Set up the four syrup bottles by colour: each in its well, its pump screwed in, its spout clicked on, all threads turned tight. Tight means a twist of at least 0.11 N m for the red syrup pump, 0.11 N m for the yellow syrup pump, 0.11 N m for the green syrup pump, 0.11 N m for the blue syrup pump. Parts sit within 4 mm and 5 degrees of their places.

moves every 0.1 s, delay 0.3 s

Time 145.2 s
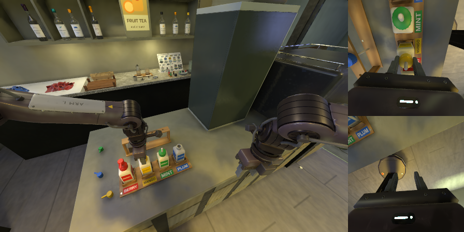C539 R564610298500600500600500509044e622532254 L462631326500600500511500401036e406527290

L499502498500552500500
L499502498500549500500
L499502498500530500500
L499502498500511500500
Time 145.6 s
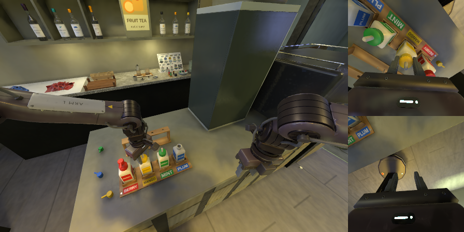C539 R564610298500600500600500509044e622532254 L462631325500600500437500422036e406526289

hold
hold
L499499499
hold
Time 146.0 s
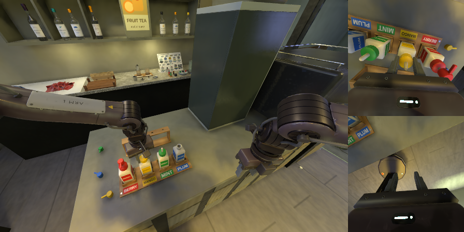C539 R564610298500600500600500509044e622532254 L462631325500600500413500450036e408524289

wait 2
L500500499500500500510
L500500499500500500509
hold
L499500499
hold
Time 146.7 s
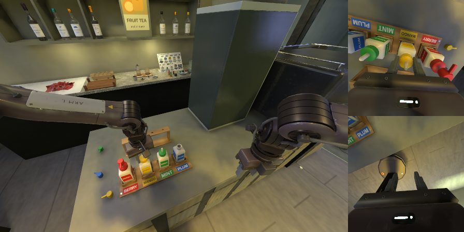C539 R564610298500600500600500509044e622532254 L462631325500600500413500451036e408524289

hold
L499499499501498500500
L499500498500481500500
L500501498500460500500
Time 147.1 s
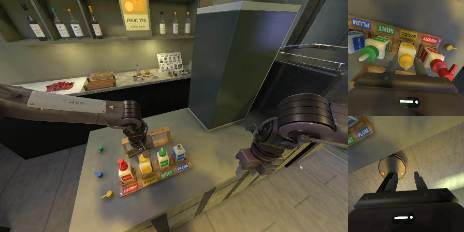C539 R564610298500600500600500509044e622532254 L462631325500600500413499451045e408524289

L499501499500449500500
L499500500500446499500
L499500500500445500500e495510502
L499500499500445500500
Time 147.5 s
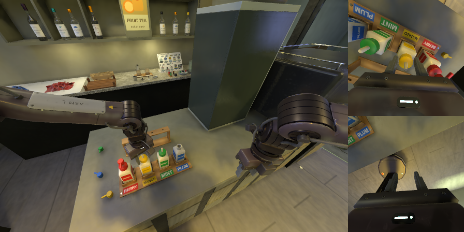C539 R564610298500600500600500509044e622532254 L462631325499600500432500427045e407526289

L500499499500446500500
L500500499500446500500
L499500499500446500500e499508502
L498499499500445500500
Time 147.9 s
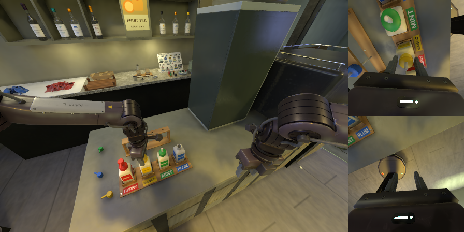C539 R564610298500600500600500509044e622532254 L462631325500600500508500400045e404531290

L499499499500445500500
L499500499500446500500e500505502
L499500499500446500500e503497501
L499499499500446500500
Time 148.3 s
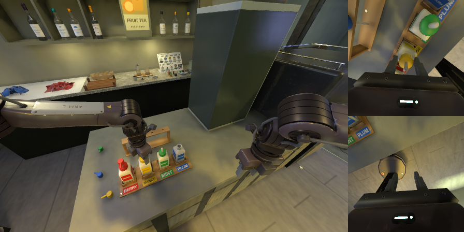C539 R564610298500600500600500509044e622532254 L462631325500600500579500439045e402535290

L499499499500446500500e501503501
L499500499500446500500e503498501
L499500498500445500500
L499499498500445500500e502499501
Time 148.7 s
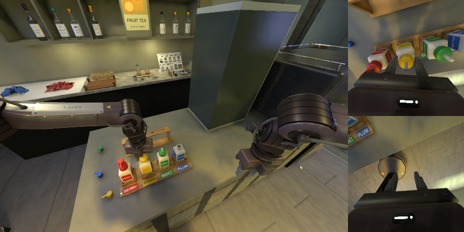C539 R564610298500600500600500509044e622532254 L462631326500600500598500518045e402537290

L499499498500446500500e503497501
L499499498500446500500
L499500498500446500500e501501501
L499500499500446500500e503497501
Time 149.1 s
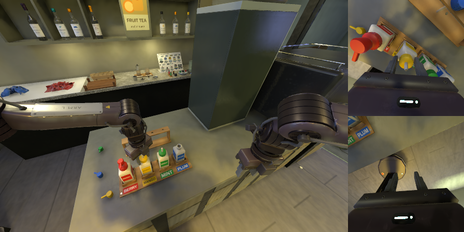C539 R564610298500600500600500509044e622532254 L462631325500600500553500585045e402536290

L500499498500445500500
L500499498500445500500e501500501
L500500498500446500500e502497501
L500499499500446500500
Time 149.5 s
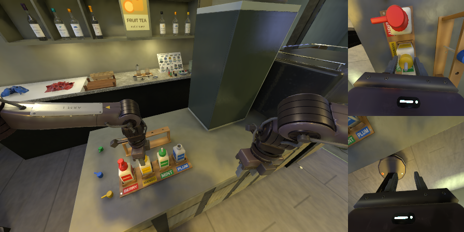C539 R564610298500600500600500509044e622532254 L462631325500600500473500596045e402536290

L500500498500445499500e498508501
L499500499500447499500
L499499499500465500500
L500499499500486500500
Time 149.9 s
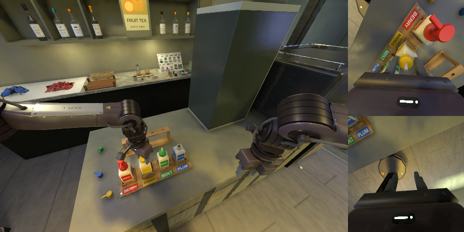C539 R564610298500600500600500509044e622532254 L462631325500600500411499545045e401537290

L500499499
L499500499500500500485
L499500498
hold
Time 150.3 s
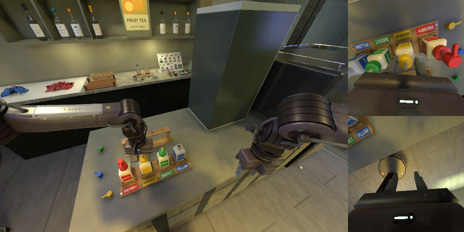C539 R565610298500600500600500509044e622532254 L462631325500600500400500493045e401539290

hold
hold
hold
L500499499500502500493
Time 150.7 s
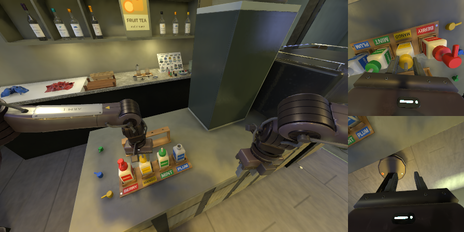C539 R564610298500600500600500509044e622532254 L462631325500600500400500493037e400540290

L499499499500519500500
L499499499500540500500e503492500
L499499500500551500500
L499500500501554500500
L499500499501555500500e505490500
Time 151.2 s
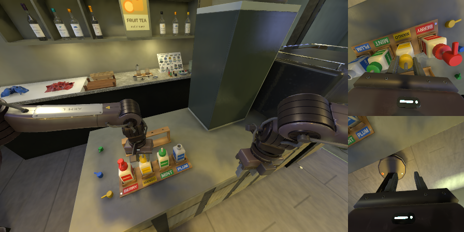C539 R564610298500600500600500509044e622532254 L462631325500600500400500506036e401539290

L499499499500555500500
L499499500500554500500
L499500500500554500500e505491500
L499500499500555500500
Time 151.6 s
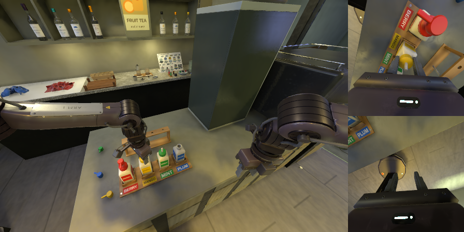C539 R564610298500600500600500509044e622532254 L462631325500600500435500576036e402535290

L499499499501555500500e507489500
L499499499500554500500
L499499499500554500500
L499500499500554500500e503499501
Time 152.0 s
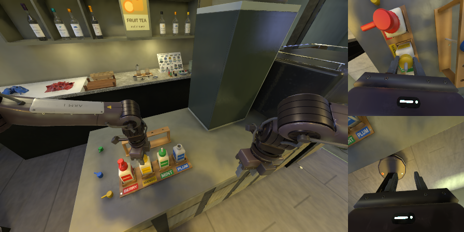C539 R564610298500600500600500509044e622532254 L462631325500600500513500599036e404531290

L500500499500555500500
L500500499500555500500e501503502
L499499498500554500500
L499499498500554500500e501502502
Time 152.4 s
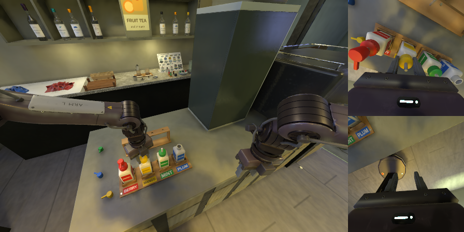C539 R564610298500600500600500509044e622532254 L462632326500600500582500558036e405528289

L499499498501555500500
L500500499500555500500
L500500499500554501500e502501502
L499499498500554500500
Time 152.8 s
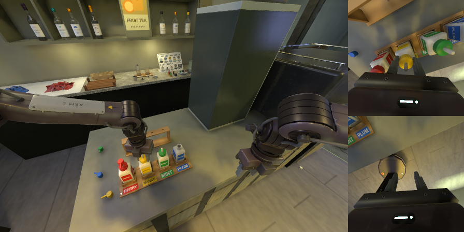C539 R564610298500600500600500509044e622532254 L462632326500600500598500478036e406528289

L499500498500554500500e500503501
R499499499 L499499498500554500500
L499499498500555500500e501500501
L499499498501555500500e500503502
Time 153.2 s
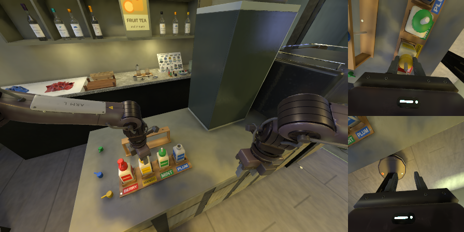C539 R564610298500600500600500509044e622532254 L462632325500600500550500413036e406528289

L498500498501554500500
L498500499500554500500
L499499499500553501500
L499499499500536501500
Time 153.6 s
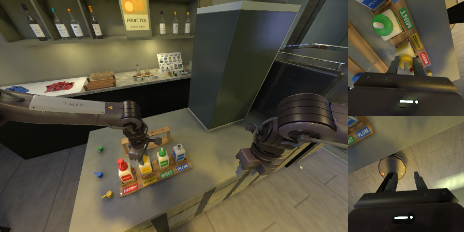C539 R565610298500600500600500509044e622532254 L462632325500600500469500405036e406528290

L499499499500514500500
hold
hold
L499499499501500500510
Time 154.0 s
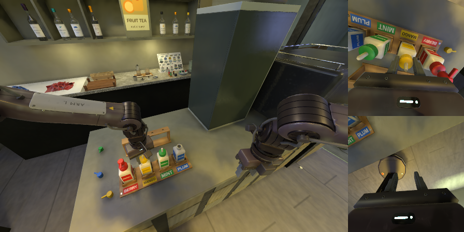C539 R564610298500600500600500509044e622532254 L462632325500600500414500448036e408525289

L499499499501500500509
hold
hold
hold
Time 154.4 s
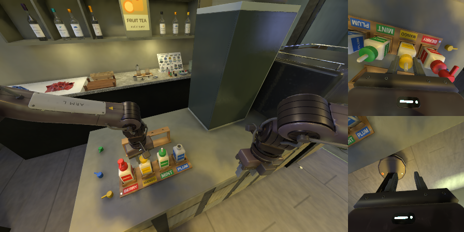C539 R565610298500600500600500509044e622532254 L462632325500600500413500451036e407525289

hold
L500500498500492500500
L500500499500472500500
L500500499500456500500
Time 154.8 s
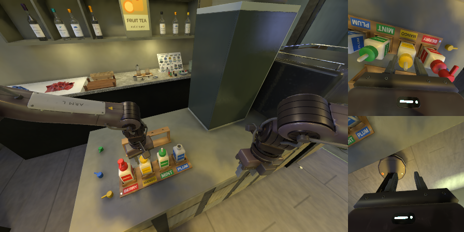C539 R565610298500600500600500509044e622532254 L462632325500600500413500450045e407525289

L499499500500450500500e499509503
L499499500500449500500
L499499499500449500500
L499500498500449500500
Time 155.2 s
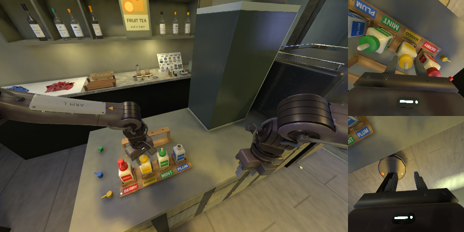C539 R565610298500600500600500509044e622532254 L463632325500600500438500422045e406528290

L499500499500449500500
L499500500500457500500
L499500499500477500500e501502501
L500499499
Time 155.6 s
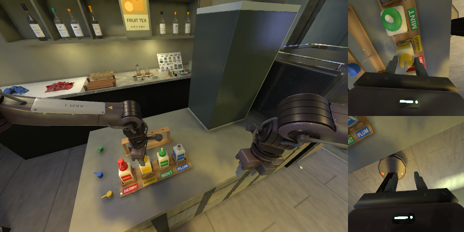C539 R565610298500600500600500509044e622532254 L462632325500600500511500401045e404532290

hold
L500499499500500500485
hold
hold
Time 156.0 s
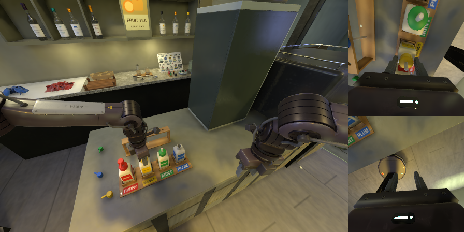C539 R565610298500600500600500509044e622532254 L462632325500600500549500413045e404533290

hold
hold
hold
L499500499500509500493
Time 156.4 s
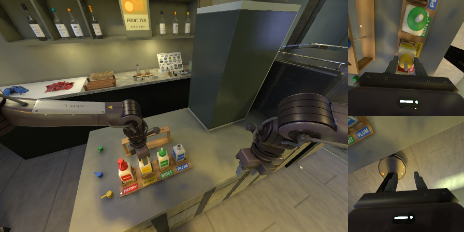C539 R565610298500600500600500509044e622532254 L462632326500600500549500413037e404533290

L499500498500529500500
L499500498500546500500
L499500498500552500500
L499500498500553500500e507489500
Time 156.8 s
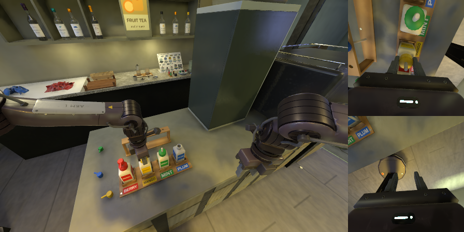C539 R565610298500600500600500509044e622532254 L462632326500600500538500408036e404533291

L499500498500553499500
L499500498500548499500
L499500498500536500500
L499500499500527500500
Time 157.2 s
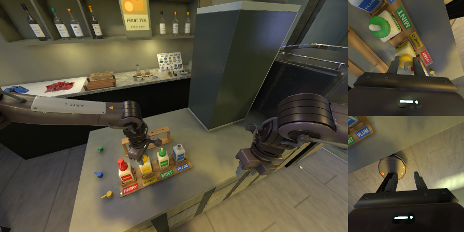C539 R565610298500600500600500509044e622532254 L462632325500600500462500408036e405529290

L499500499500524500500
L499500499500521500500
L499499498500511500500
hold
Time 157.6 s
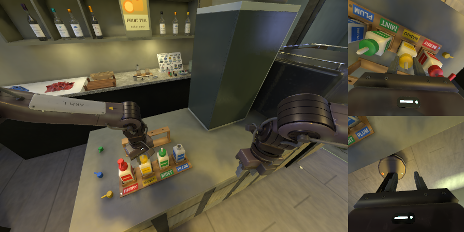C539 R565610298500600500600500509044e622532254 L462632325500600500421500438037e407526289

hold
hold
L499499498500502500514
hold
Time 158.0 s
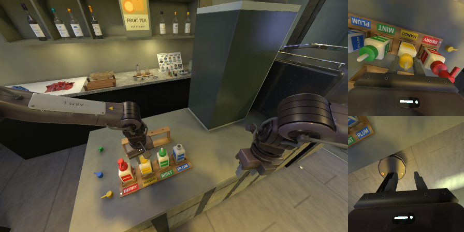C539 R565610298500600500600500509044e622532254 L462632325500600500414500449036e407525289

hold
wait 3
L499496500500498500500
L499488500500489500500
L499477500500477500504e498492494
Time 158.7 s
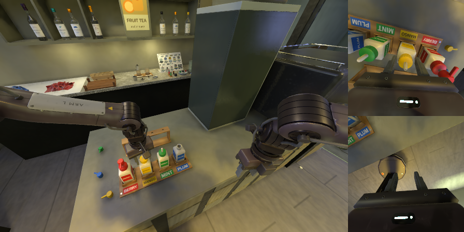C539 R565610298500600500600500509044e622532254 L462632325500600500414500450050e407525289

L498467502500465500500e497490492
L497466507500459500500e497493494
L494477516500460500500e501498500
L490488527500461500500
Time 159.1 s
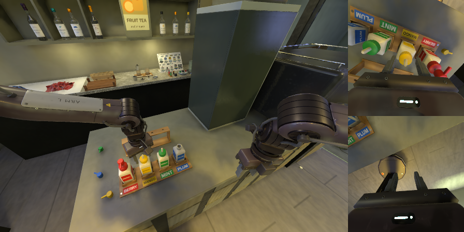C539 R565610298500600500600500509044e622532254 L462627325500600500424500435054e406523287

L486496538500457500500
L484500544500453500500
L483500546500451500500
L483499546500451500500
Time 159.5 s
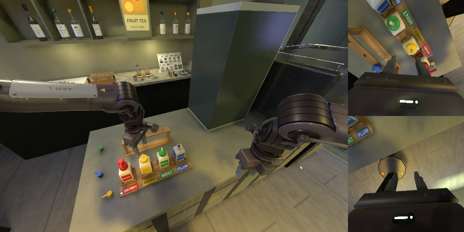C539 R565610299500600500600500509044e622532254 L460616333500600500475500403054e406522287

L483500545500452500500
L485503538501456501500
L491508524501466501500
L495510511501477501500
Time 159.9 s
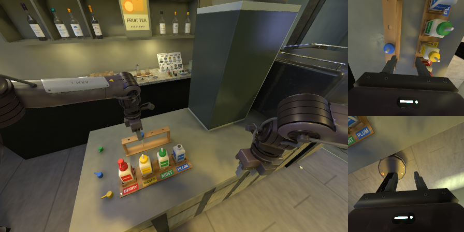C539 R565610298500600500600500509044e622532254 L453616353500600499548499412054e412528293

L497506503501488500500
L499502499501496500500
hold
hold
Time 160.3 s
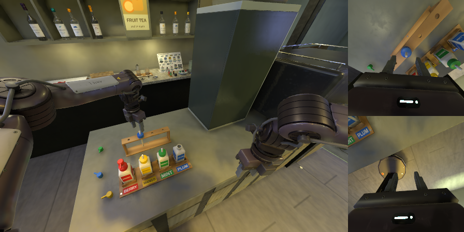C539 R564610298500600500600500509044e622532253 L448619365500600499586500449054e419534298

hold
L500508498
L501517498
L501524497
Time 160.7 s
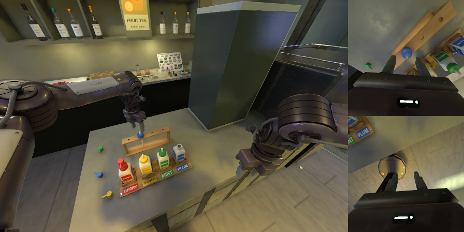C539 R565610298500600500600500509044e622532254 L449620366500600500588500452054e419535299

L501526498
L499521498
L499513498
L499506498
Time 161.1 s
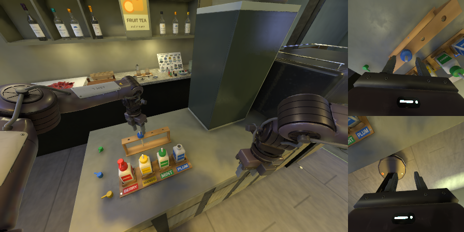C539 R565610298500600500600500509044e622532254 L449627365500600500588500452054e419538299

hold
hold
L500499498500500500474
hold
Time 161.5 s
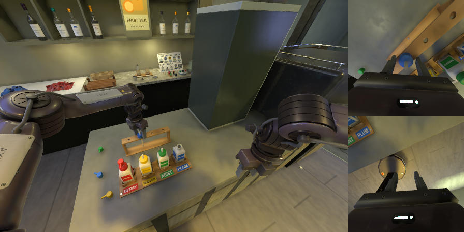C539 R565610298500600500600500509044e622532253 L449634365500600500588500452054e419542300

hold
hold
hold
hold
hold
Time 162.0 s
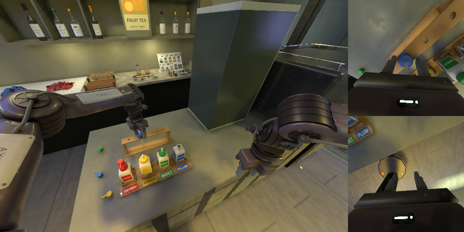C539 R565610298500600500600500509044e622532254 L449633365500600500588500452051e419542300

hold
L499490499500491500500
L499478499500480500500
L499466498500467500500e505482497
L499457498500458500500e509472495
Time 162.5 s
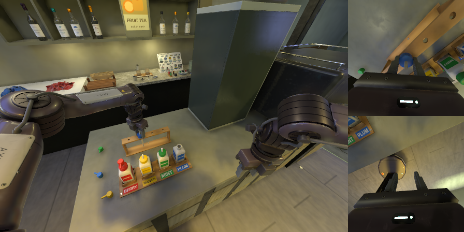C539 R565610298500600500600500509044e622532254 L449633365500600500588500452036e419542300

L500451498500454500500e511469493
L502452497500452500500e513471493
L510462494500451500500e515476494
L520473491500451500500e515483496
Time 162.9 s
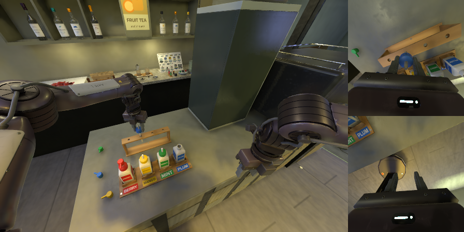C539 R565610298500600500600500509044e623532253 L449620365500600500600500497036e419534298

L528483488500452500500e514490499
L535489485500452499500e515492500
L539493483500452499500e516495501
L541495482500452500500e519497502
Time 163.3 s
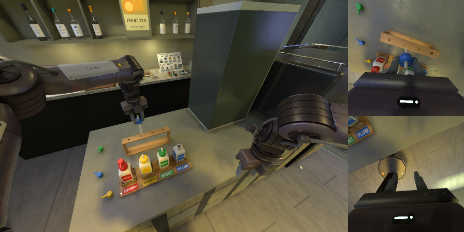C539 R565610298500600500600500509044e622532254 L454603364500600500576500565036e424523295

L542497481499452500500e521498503
L543498481500452499500e522498503
L543500482500451499500e524497501
L543500482500451499500e528496500
